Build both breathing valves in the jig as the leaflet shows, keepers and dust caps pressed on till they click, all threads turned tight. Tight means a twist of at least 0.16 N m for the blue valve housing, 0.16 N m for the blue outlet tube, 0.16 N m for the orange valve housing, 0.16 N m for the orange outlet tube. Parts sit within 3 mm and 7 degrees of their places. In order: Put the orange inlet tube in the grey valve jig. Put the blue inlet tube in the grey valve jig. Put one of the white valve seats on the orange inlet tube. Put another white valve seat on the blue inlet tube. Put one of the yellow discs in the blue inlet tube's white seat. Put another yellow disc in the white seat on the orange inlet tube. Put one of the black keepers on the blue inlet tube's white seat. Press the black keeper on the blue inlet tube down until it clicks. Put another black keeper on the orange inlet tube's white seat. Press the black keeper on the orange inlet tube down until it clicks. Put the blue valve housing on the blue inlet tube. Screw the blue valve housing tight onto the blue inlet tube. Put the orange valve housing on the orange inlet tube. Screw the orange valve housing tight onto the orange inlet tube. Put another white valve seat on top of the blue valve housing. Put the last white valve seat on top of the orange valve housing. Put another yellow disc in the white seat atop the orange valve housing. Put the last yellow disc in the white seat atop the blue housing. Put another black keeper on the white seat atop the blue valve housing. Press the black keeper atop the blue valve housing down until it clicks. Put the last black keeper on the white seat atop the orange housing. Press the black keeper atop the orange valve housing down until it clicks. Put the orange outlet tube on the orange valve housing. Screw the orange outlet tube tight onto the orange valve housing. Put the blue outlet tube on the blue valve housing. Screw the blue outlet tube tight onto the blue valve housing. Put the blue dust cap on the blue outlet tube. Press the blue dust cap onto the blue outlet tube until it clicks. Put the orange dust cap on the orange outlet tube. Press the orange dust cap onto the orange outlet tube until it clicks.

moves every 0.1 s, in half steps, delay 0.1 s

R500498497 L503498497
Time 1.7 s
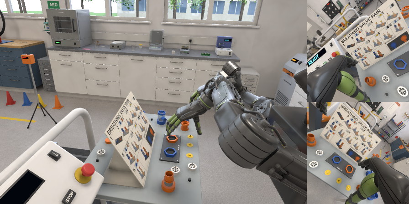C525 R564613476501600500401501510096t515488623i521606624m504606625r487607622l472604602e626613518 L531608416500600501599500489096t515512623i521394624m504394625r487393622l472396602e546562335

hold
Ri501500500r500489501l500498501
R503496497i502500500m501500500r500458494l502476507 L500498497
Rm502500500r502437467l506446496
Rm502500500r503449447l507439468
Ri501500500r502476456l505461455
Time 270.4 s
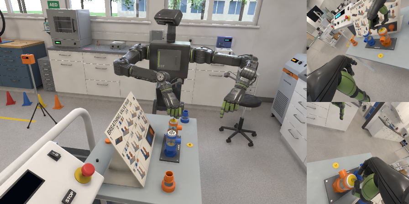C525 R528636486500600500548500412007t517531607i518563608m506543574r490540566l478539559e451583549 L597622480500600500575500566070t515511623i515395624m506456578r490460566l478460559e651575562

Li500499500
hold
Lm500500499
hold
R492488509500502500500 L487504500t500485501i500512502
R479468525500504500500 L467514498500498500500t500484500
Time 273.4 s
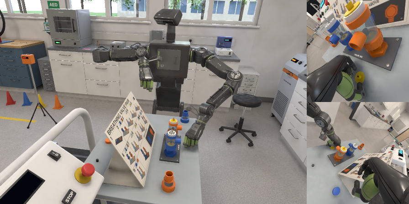C525 R493613524500600500526500403007t517531607i518563608m506543574r490540566l478539559e415572573 L552674477500600500569500573023t516479606i517427608m506456574r490460566l478461559e623597540

Lt500501500i500499500
Lt501495501i501504501
L500498503t501496500
Lt500496500
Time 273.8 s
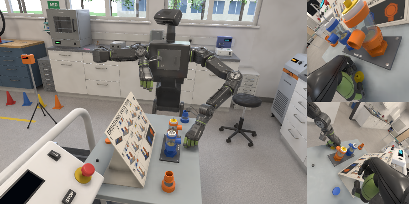C525 R493613524500600500526500403007t517531607i518563608m506543574r490540566l478539559e415572573 L552674477500600500569500573018t517477607i517431608m506456575r490460566l478461559e623597540

Lt500497500i500505500
Li500505500
Lt500502500i500501500
Lt500499499i500502499m500500498r500500499l501500499
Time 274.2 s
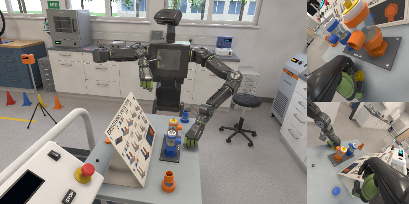C525 R493613524500600500526500403007t517531607i518563608m506543574r490540566l478539559e415572573 L552674477500600500569500573017t517476607i517433608m506456575r490460566l478461559e623597540

Lt500497498i500503498m500500497r500500497l501500497
Lt501496499i501504499m500500497
Li501505499m500500497r500500497
Lt500497499m500500497r500500497l500500498
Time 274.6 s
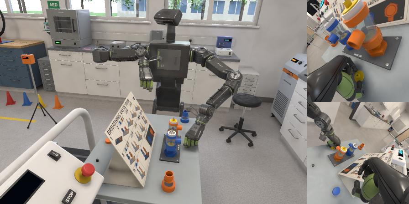C525 R493613524500600500526500403007t517531607i518563608m506543574r490540566l478539559e415572573 L552674477500600500569500573016t517476607i518433608m506456571r490460563l479461556e623597540

Lm500500497l500500498
Lm500500497r500500497l500499498
L500496503
L500472503m500500497r500499498l500499498
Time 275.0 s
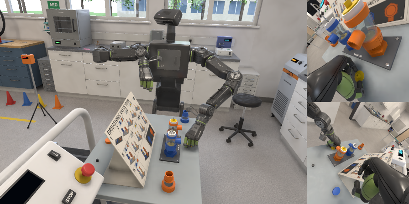C525 R493613524500600500526500403007t517531607i518563608m506543574r490540566l478539559e415572573 L552674477500600500569500573016t517476607i518433608m506456568r490460559l479460554e623597540

L500444500
L498414501
L497396503m500499498r500499499e516452497
L491388495e506448492
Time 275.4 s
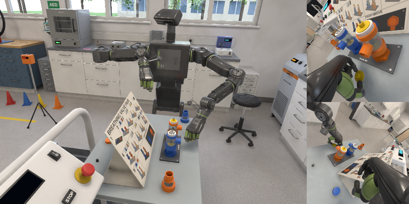C525 R493613524500600500526500403007t517531607i518563608m506543574r490540566l478539559e415572573 L552658477500600500569500573016t517476607i518433608m506456565r490459558l478459553e627589540

L481392487500502500500e490454485
L463404474500504500500
L443418459500506500500
L430436449500506500500
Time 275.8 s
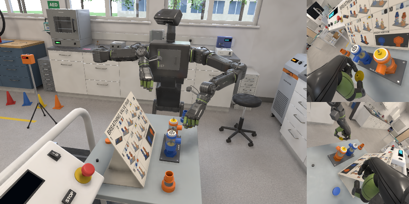C525 R494613524500600500526500403007t517531607i518563608m506543574r490540566l478539559e415572573 L545637471500600500571500571017t517476607i518433608m506455564r490458558l478459552e621581535

L422448442500506500500
L419456439500506500500
L425466443499506498500
L446498459497506500500
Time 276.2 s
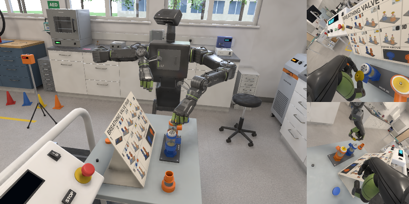C525 R493613523500600500526500403007t517531607i518563608m506543574r490540566l478539559e415572573 L528628457500600501574499567017t517476607i518433608m506455564r490458558l478459552e599578527

L471528480
L492528494
R504498502
hold
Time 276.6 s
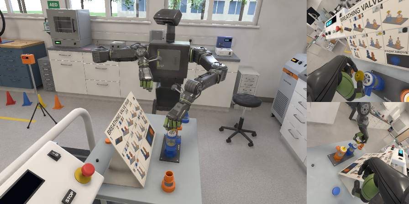C525 R493613524500600500526500403007t517531607i518563608m506543574r490540566l478539559e415572573 L524632454500600500575500566017t517476607i518433608m506455564r490458558l478459552e593581526

hold
L499500508500500500500
L499504514502500499500
L500506513e499494498
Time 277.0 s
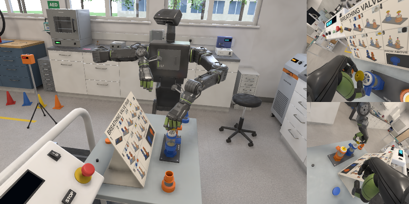C525 R493613523500600500526500403007t517531607i518563608m506543574r490540566l478539559e415572573 L523633456500600500575499566017t517476607i518433608m506455564r490458558l478459552e594581526

L501506507e497498500
L503506503
L503510503
L501512502
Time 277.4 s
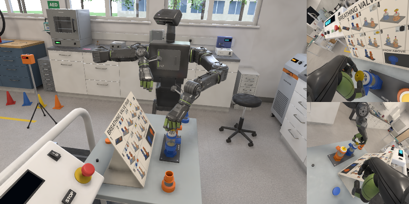C525 R493613524500600500526500403007t517531607i518563608m506543574r490540566l478539559e415572573 L523635456501600501575499566017t517476607i518433608m506455564r490458558l478459552e594581527

L500516503
L500518503
L503518503
L503510503t499497498i501505498r499499499
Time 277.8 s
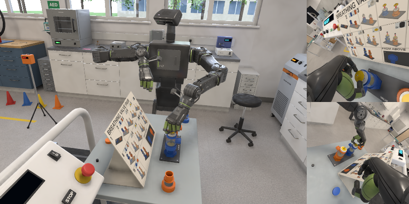C525 R493613523500600500526500403007t517531607i518563608m506543574r490540566l478539559e415572573 L523639456501600501575499566017t517476607i518433608m506455564r490458558l478459552e593584527

hold
L500498503
hold
Lt499498499i500504498
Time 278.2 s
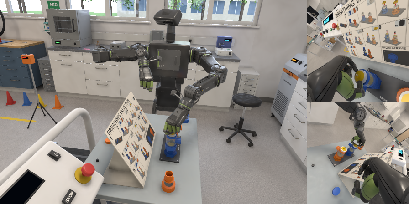C525 R493613524500600500526500403007t517531607i518563608m506543574r490540566l478539559e415572573 L523640456501600501575499566017t517476607i518433608m506455564r490458557l478459552e593584527

Lt500499500i500501500
Lt500501500i500499500
Lt500504500i500497500
Lt500506501i500494500
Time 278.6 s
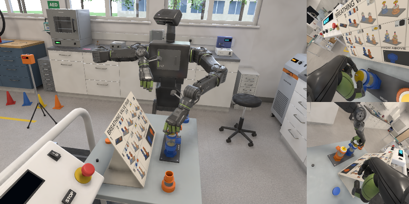C525 R493613524500600500526500403007t517531607i518563608m506543574r490540566l478539559e415572573 L523640456501600501575499566018t517477607i518432608m506455564r490458557l478459552e593584527

Lt499503500i499494500m500501504r500500503l500501502
Lt500501499m500501507r500500504l501502503
Lm500501507r500501503l501501505
L503494503t500502499i500498499m500500506r501503504
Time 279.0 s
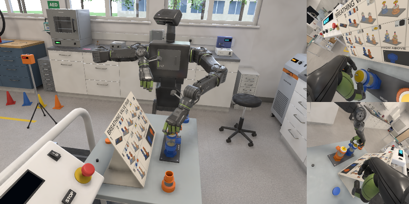C525 R493613523500600500526500403007t517531607i518563608m506543574r490540566l478539559e415572573 L523640456501600501575499566024t517480607i517426608m506456570r490458561l479461556e593584527

L501484502i500498499r500502505l500500503
L501472502
L501468504m500500501r500500502l500500502
L501474504r500499501
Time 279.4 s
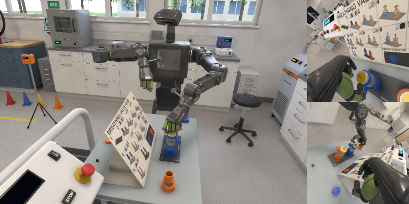C525 R493613523500600500526500403007t517531607i518563608m506543574r490540566l478539559e415572573 L523635456501600501575499566027t516482606i517424607m506456574r490460565l478461559e594582527

L501484502
hold
hold
hold
L503470503
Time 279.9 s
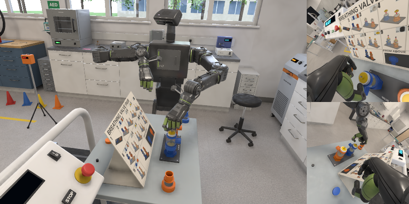C525 R493613523500600500526500403007t517531607i518563608m506543574r490540566l478539559e415572573 L523634456501600501575499566027t516482606i517424607m506456574r490460566l478461560e594581526

L503444503
L500428503498500501500e499464498
L501430504e497464497
L503454503e498480501
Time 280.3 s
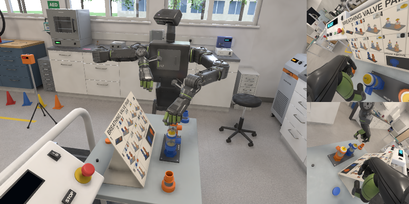C525 R493613524500600500526500403007t517531607i518563608m506543574r490540566l478539559e415571573 L523620456500600500575500566027t516482606i517424607m506456574r490460566l478461560e595574526

Le494496499
hold
hold
L500498503
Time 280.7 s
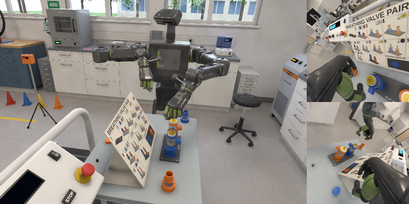C525 R493613523500600500526500403007t517531607i518563608m506543574r490540566l478539559e415572573 L523619456500600500575500566027t516482606i517424607m506456574r490460566l478461560e595573526

hold
B500499504
B499495516
B498489532
B497484547
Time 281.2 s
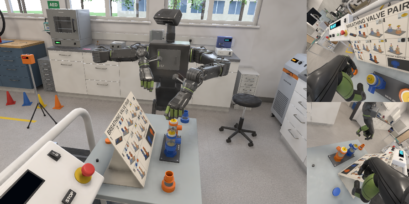C525 R496613523500600500529500404007t517531607i518563608m506543574r490540566l478539559e415572568 L528619456500600500573500568027t516482606i517424607m506456574r490460566l478461560e597573530

B497481559
B497479565
B496478567
B496479564
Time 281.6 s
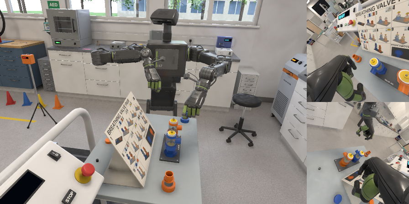C525 R506613521500600500546500411007t517531607i518563608m506543574r490540566l478539559e419572550 L549618461500600500559500580027t516482606i517424607m506456574r490460566l478461560e605573547

B497482557
B498486545
B499490529
B499496513
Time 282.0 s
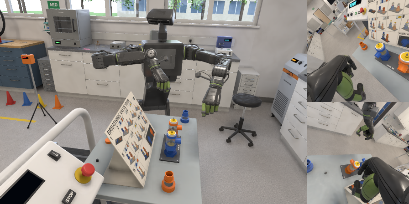C525 R515613520500600500560500420007t517531607i518563608m506543574r490540566l478539559e425572537 L567618468500600500546500589027t516482606i517424607m506456574r490460566l478461560e609573560

hold
hold
R504496505498500501500
R500498503
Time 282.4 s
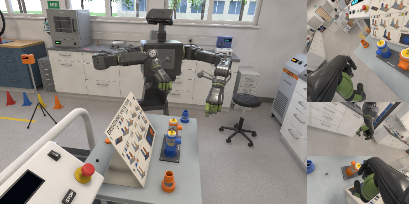C525 R516613520500600500560500420007t517531607i518563608m506543574r490540566l478539559e425572536 L569619469500600500545500589027t516482606i517424607m506456574r490460566l478461560e609573561

hold
hold
hold
hold
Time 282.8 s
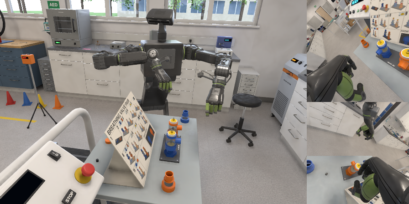C525 R516613520500600500560500420007t517531607i518563608m506543574r490540566l478539559e425572536 L569619469500600500545500589027t516482606i517424607m506456574r490460566l478461560e609573561

R489472506500502500500t500496500i500503500 L496486529500496500500
R472446513500504500500 L488474559500494500500
R443446526500510500500 L480476586500492500500
R416460533500514500500 L475486606500488500500
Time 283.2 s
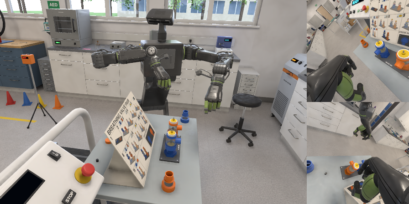C525 R512606521500600500559500419011t517528607i518566608m506543574r490540566l478539559e420568540 L567615477500600500542500591027t516482606i517424607m506456574r490460566l478461560e618571567

R399468528500518500500 L473492612500486500500e555484548
R395472516500520500500 L472492611500488500500e541478541
R400476489501520502500 L473496610501488502500
R409480461501520502500 L475496608503488500500
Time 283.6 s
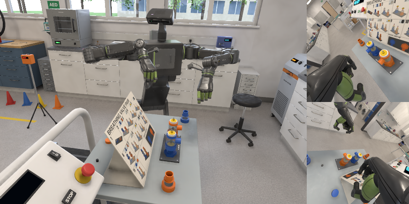C525 R490599526501600499547499412012t517527607i518566608m506543574r490540566l478539559e402567555 L562614501500600499533501594027t516482606i517424607m506456574r490460566l478461560e628567577

R421484435501520502500 L476492607503488500500
R433488421501518502500 L477494604501488502500
R438490414500516500500 L480496583501490502500e509488514
R440490414498516501500 L487496557502494499500
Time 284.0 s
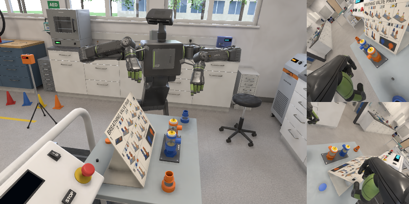C525 R473596511500600501534500406012t517527607i518566608m506543574r490540566l478539559e397569562 L556613523499600499524501597027t516482606i517424607m506456574r490460566l478461560e632565582

R439490413498518501500 L494496531
R442488413500518500500
R442488413500518500500
R443488415498518501500e515494480
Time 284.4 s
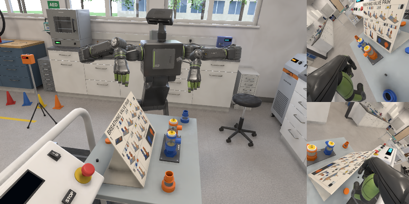C525 R460595491500600501521501402012t517527607i518566608m506543574r490540566l478539559e398570559 L555613528500600499522501597027t516482606i517424607m506456574r490460566l478461560e632564582

R442490416498518501500e518492478
R443488415497516500500e521494475
R443488415497516500500e531490465
R443490415498518501500
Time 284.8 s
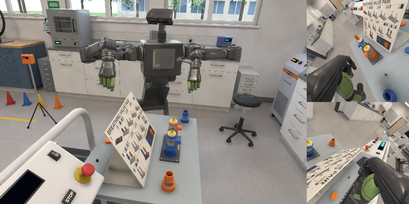C525 R446593472501600501508501400012t517527607i518566608m506543574r490540566l478539559e403568554 L555613528500600500523500597027t516482606i517424607m506456574r490460566l478461560e632564582

R443496415498518501500
R446508415498516501500
R452534423498516501500
R460558435497514500500
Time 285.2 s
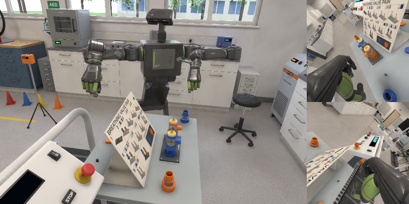C525 R432596451500600501494501400012t517527607i518566608m506543574r490540566l478539559e412567545 L555613528500600500523500597027t516482606i517424607m506456574r490460566l478461560e632564582

R470582454497508500500
R483596473498506501500 L501498504
R496604488
R503604497
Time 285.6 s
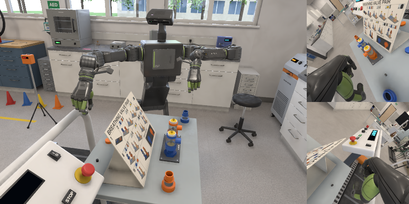C525 R427614443500600501489501401012t517527607i518566608m506543574r490540566l478539559e416575542 L555613528500600500523500597027t516482606i517424607m506456574r490460566l478461560e632564582

R503606500
R504606502
R504606502
R503604503
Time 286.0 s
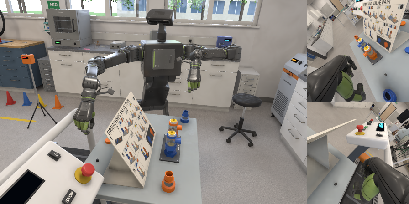C525 R427641443500600501489501401012t517527607i518566608m506543574r490540566l478539559e417584542 L555613528500600500523500597027t516482606i517424607m506456574r490460566l478461560e632564582

R503604503
R503598503
R504578502
R503552503
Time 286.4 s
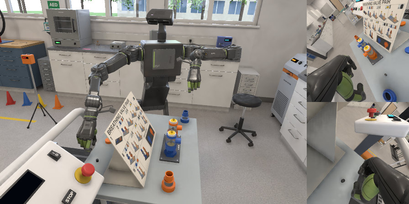C525 R427660443500600501489501401012t517527607i518566608m506543574r490540566l478539559e423594540 L555613528500600500523500597027t516482606i517424607m506456574r490460566l478461560e632564582

R503524503
hold
hold
hold
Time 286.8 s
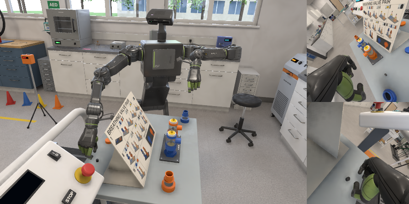C525 R427666443500600500489500401012t517527607i518566608m506543574r490540566l478539559e424596540 L555613528500600500523500597027t516482606i517424607m506456574r490460566l478461560e632564582

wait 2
R504494505
L503500503
R504494505
hold
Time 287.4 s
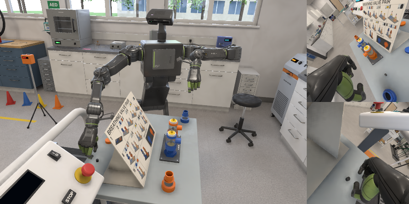C525 R427665443500600500489500401012t517527607i518566608m506543574r490540566l478539559e424595540 L555613528500600500523500597027t516482606i517424607m506456574r490460566l478461560e633565582

hold
R503500503
R510512502
R518526500499500498500t500501499i500499499
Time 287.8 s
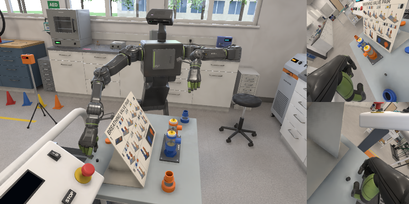C525 R428667443500600500489500401012t517527607i518566608m506543574r490540566l478539559e425596540 L555613529500600500523500597027t516482606i517424607m506456574r490460566l478461560e633565582

R518532500t500503499i500497499m500500499r500500499l501500499
R514532501t501501500i500499500m499500500r500500501l501500500
R508530504t500502499i500498499m500500499r500500499
R502526506t500503499i500497499m500500497r500500497l500500498
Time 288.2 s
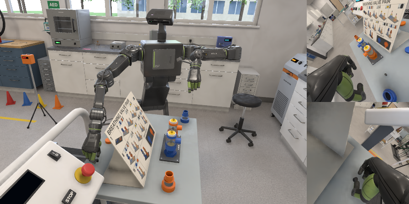C525 R431674443500600500489500401010t517529606i518565608m506543574r490540566l479539559e430600539 L555613528500600500523500597027t516482606i517424607m506456574r490460566l478461560e633565582

R501514504t500501500i500499500m500500501r499500500l500500501
Rt500502500i500497500m500500499r500500499l500500499
Rt500499501i499502501m500500502r500500502l500500502
Rt500503501i500496501
Rt500504501 L501498502
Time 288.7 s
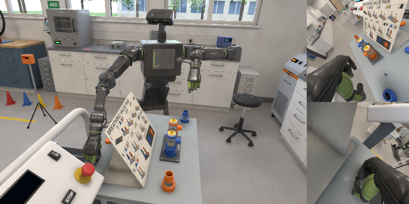C525 R431676443500600499489499401006t517531606i518563607m506543573r490540565l479539559e431601538 L555613529500600500523500597027t516482606i517424607m506456574r490460566l478461560e633565582

hold
Rt500503500i500495501
Rt500499499i500499499
Rt501501498i501497498m500500498r500500497l500500498
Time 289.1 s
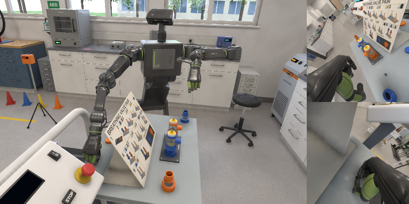C525 R431676443500600499489499401001t517534607i518559608m506543574r490540566l479539560e431601538 L555613529500600500523500597027t516482606i517424607m506456574r490460566l478461560e633565582

Rt501502498m500500497l501500497
Rt501503498i501497499m500500497r500500497
Rt500503499i500497500m500500497r500500497l501501497
Rm500500497r500500497
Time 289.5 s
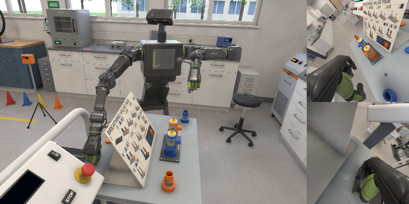C525 R431676443500600499489499401001t518534605i519558607m506543571r490540563l479539557e431601538 L555613529500600500523500597027t516482606i517424607m506456574r490460566l478461560e633564582

Rm500500497r500500497l500500498
R501494504t500503499m500500497r500500497l500500498
R500476510500498500500
R501454523500496500500i501496498m500501498r500501498l500501498
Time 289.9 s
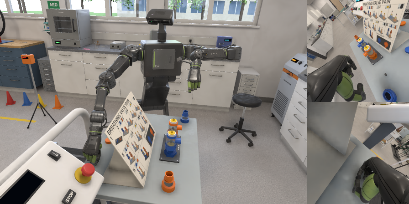C525 R431675443500600500490500401001t518534606i518558608m506543567r490540559l479540554e429600539 L555613528500600500523500597027t516482606i517424607m506456574r490460566l478461560e633565582

R501446546498494501500
R503452567498492501500
R506454580500490500500m500501499r500501499
R508452592502488499500
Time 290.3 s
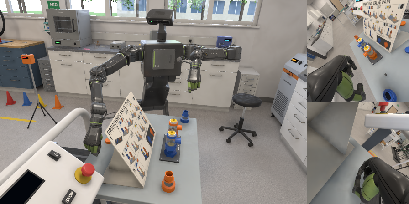C525 R431666454500600499494499400001t518534606i519558607m506544565r490541558l478541553e410593550 L555613529500600500523500597027t516482606i517424607m506456574r490460566l478461560e633564582

R510448598502486499500
R509448599500486500500
R509448599500486500500
R509448599503486500500
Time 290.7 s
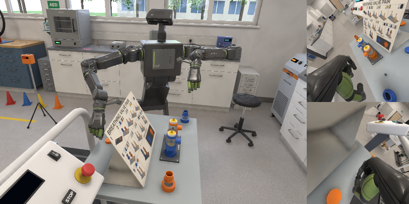C525 R433655474500600499504499400002t518534606i519558607m506545565r490542557l478541552e395585566 L555613529500600500523500597027t516482606i517424607m506456574r490460566l478461560e633565582

R509448599503486500500
R509448599502486499500
R509448599502486499500
R507448600500486500500
